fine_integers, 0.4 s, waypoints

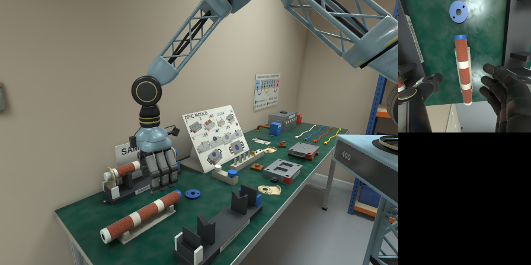R 711 -122 147, -1 0 -100, -66 75 1, 87, tips 0 -62 176, 30 49 178, 0 49 178, -30 49 178. Base. Camera 542 486 482, 4 -96 -28, -100 -4 0
71051,-12173,14694,11014,-29313,-27,8729,0,-6202,17572,3034,4856,17798,0,4856,17798,-3034,4857,17798,0,0,0

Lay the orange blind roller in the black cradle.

73703,-9471,10104,13292,-28420,107,6487,0,-4602,17589,3034,4138,17801,0,4138,17801,-3034,4138,17801,-6,0,3
